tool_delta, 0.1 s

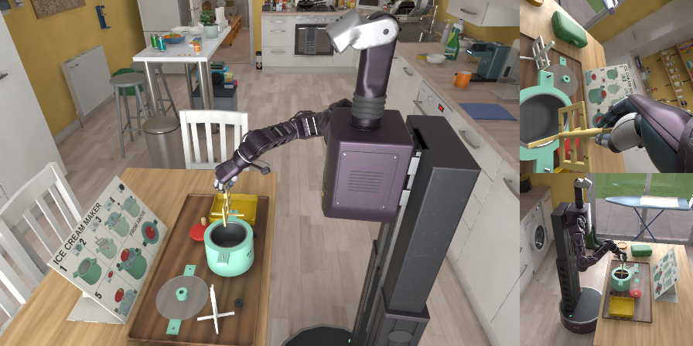R -127 656 886, -20 93 32, -85 0 -53, 6, tips 12 30 105, 21 48 105, 5 48 105, -8 34 48, -18 34 44. Base. Camera 956, -1 56 83, 100 2 0

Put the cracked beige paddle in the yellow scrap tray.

R460471523507500517494t502507498i498495499m500497499r499502500l500500500 B500500500
